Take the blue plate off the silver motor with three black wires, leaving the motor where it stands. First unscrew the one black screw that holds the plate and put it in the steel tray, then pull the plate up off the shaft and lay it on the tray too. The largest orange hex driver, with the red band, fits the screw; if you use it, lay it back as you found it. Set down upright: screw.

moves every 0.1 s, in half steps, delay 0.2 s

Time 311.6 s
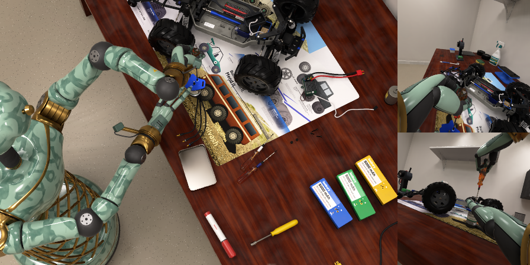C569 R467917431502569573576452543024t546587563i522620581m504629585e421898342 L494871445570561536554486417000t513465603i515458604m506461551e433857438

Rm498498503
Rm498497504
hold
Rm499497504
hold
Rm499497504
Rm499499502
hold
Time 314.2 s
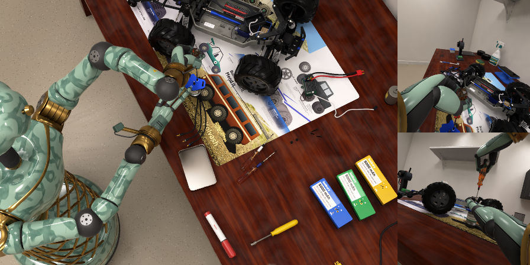C569 R467917430503569573576452543024t546587563i522620581m504629586e421898342 L494871445570561536554486417000t513465603i515458604m506461551e433858438

L499498498500530500500
R492500500 L494498498500536500500t503475486i503519490e470494539
L495498496500538500500t503476487i503517491
Rm498498503 L497500495500538500500t504473485i504520488
L497500497500536500500t503477489i503517492e487522546
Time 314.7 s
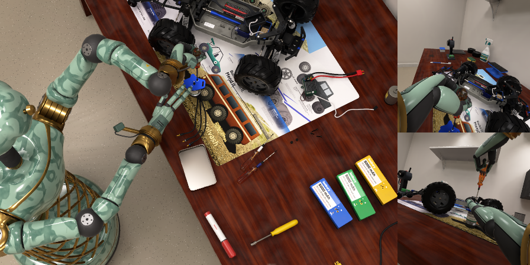C569 R468917431503569573576452543024t546587563i522620581m504629586e421898342 L495871444576562521537486408000t513465603i515458604m506461551e427855443

L497498497500536500500i503516492
L499498498500538500500i503516492e490532543
Rm498494506 L497500497500538500500t503476487i504519490e496542543
Rm498497502 L497500497500536500500t503477488i504517491e502546538
Rm498495505 L497500497500536500500e503548534
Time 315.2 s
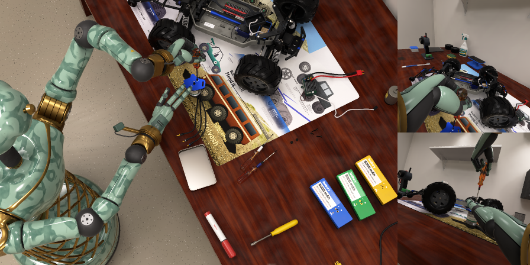C569 R467917431502569573576452543025t546587563i522620581m504629586e421898341 L495871443578562493502486401000t513465603i514457604m506461551e422860456

Rm498498501 L497500497500536500500e504548530
L497498497500536500500
L497498497500536500500e500540521
Rm498497503 L495500496500536500500
L494500498500536500500e500536515
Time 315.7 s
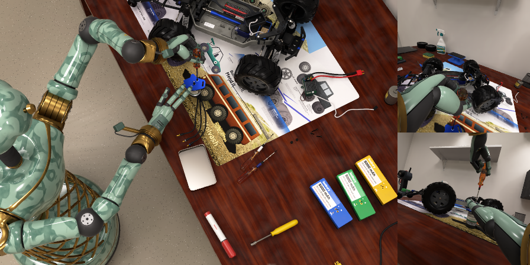C569 R467917431502569572576452543024t546587563i522620581m503629585e421898341 L495871441571562466467485407000t513465603i514458604m506462551e421872465

L494498498500538500500
L497500497500538500500
L497500497500536500500
Rm499497504 L496500499502536501500
L496498499502536501500
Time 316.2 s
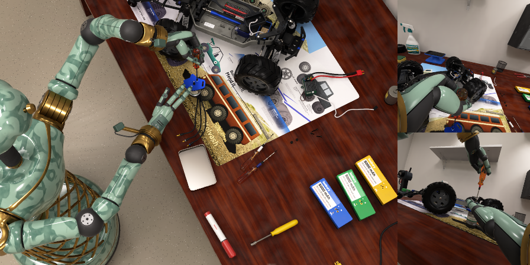C569 R467917431502569572576452543025t546587563i522620581m503629585e421898341 L494871440554561442436485424000t513465603i514458604m506462551e421880468

L494500498500536500500
Rm498498503 L495500496501538498500
L496500499501538498500
L496498499500536500500t503475486i504520489
L494498498502536501500t503476487i504518490
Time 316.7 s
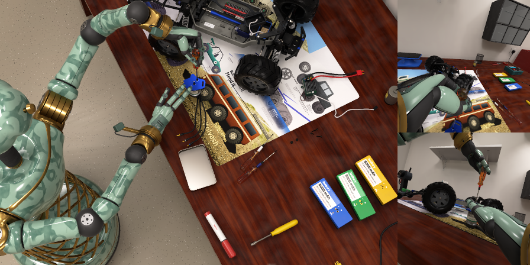C569 R467917431502569572576452543025t546587563i522620581m504629586e421898341 L492871439531561427414485451000t513465603i514458604m506462551e421881469

L494500498502538501500t503477488i504517491
L497500497500538500500t503476487i504518490
Rm498498502 L497500497501536498500
L494500498502532499500t504473485i505521488
L494500500502520501500t504470482i505524486
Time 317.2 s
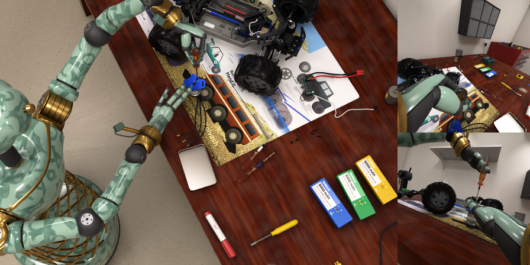C569 R467917431502569572576452543025t546587563i522620581m504629586e421898341 L491871439502561421402485485000t513465603i514458604m506461551e425877465

Rm498499501 L496500499t503476488i504518491
Lt503478489i503516492
hold
Rm499498501
L495504496
Rm499497502 L495506496500498500500
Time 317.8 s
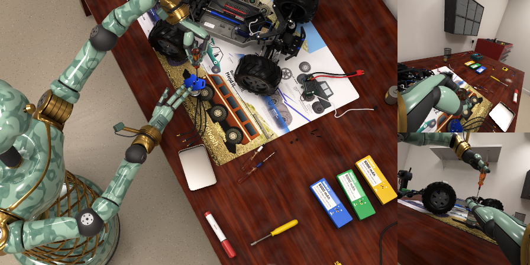C569 R467917431502569572576452543025t546587563i522620581m503629585e421898341 L491871439490561422401485501000t513465603i515458604m506461551e429872459

Rm499496503 L496504499500484500500
L498506499500470500500t503475486i504520489
R494502498 L498506499500464500500t504472483i505523486
L501504498500462500500t504469481i505525484
Rm498498502 L501504498500462500500
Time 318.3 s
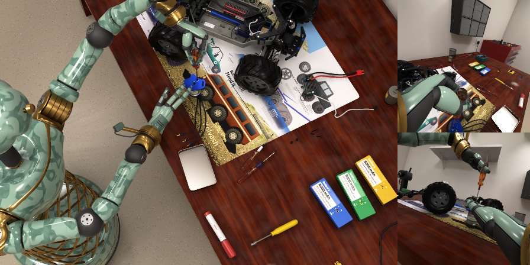C569 R467916431502569572576452543024t546587563i522620581m504628585e421898341 L491871439499562421402485489000t513465603i515458604m506462551e425876464

Rm498497503 L501504498500462500500
Rm498498503 L500504500498462499500
Rm498497504 L500504500498462499500t505469481
L501504498499462502500i505524485
Rm498496505 L500504500499462502500e504508499
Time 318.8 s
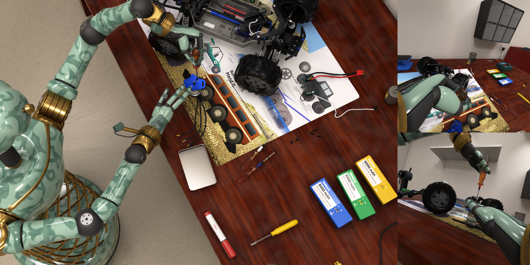C569 R467917431502569572576452543024t546587563i522620581m504628585e421898341 L492871439527562426411486456000t513465603i515458603m506461551e420881469

Rm498497504 L500504500500462500500
Rm498496504 L500504500500462500500
Rm498497504 L500504500500462500500
L500504500498462499500
L500504500498462499500
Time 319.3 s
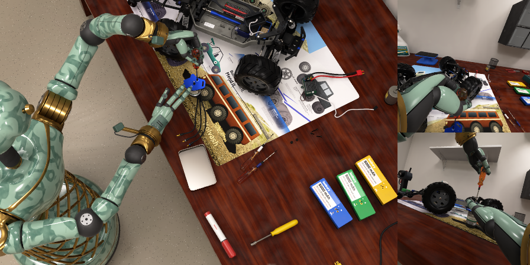C569 R467917430502569573576452543024t546587563i522620581m504629586e421898341 L493871440551562440433486427000t513465603i515458603m506461551e421881469

L502504501500460500500
Rm498498503 L502506501500460500500
L500506500500462500500
Rm497498502 L499506502499462502500
L501504502498462501500
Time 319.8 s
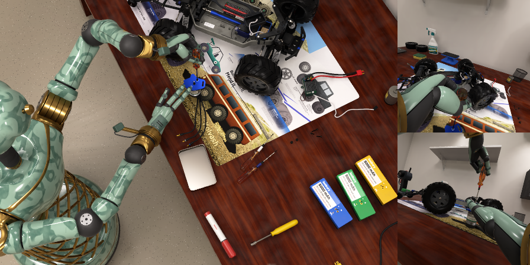C569 R467917430503569573576452543025t546587563i522620581m504629586e421898341 L494871441570561463463486408000t513465603i515458603m506461551e423876465

L500504500498462499500
Rm498498502 L500504500500462500500
L499506502500462500500
Rm498497503 L499506502500462500500
L500506500500462500500e515474463
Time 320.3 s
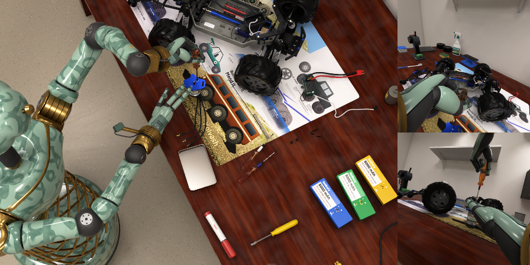C569 R467917431502569573576452543025t546587563i522620581m504629585e421898341 L495871442578562489498485401000t513465603i515458603m506461551e427869458

L500506500500462500500
L499506502500462500500e512474456
L499506502500462500500
L499506502500462500500
L499506502500464500500
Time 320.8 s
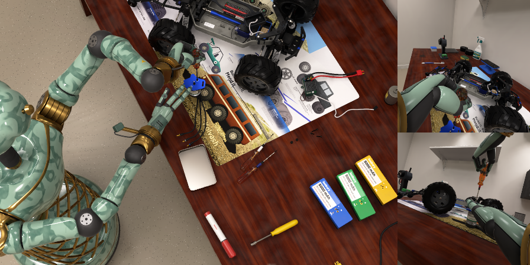C569 R467917431502569572576452543025t546587563i522620581m504629585e421898342 L495871444577562517532486406000t513465603i515458603m506461551e431861447

L499504502501478498500
L499504502501492498500
hold
hold
hold
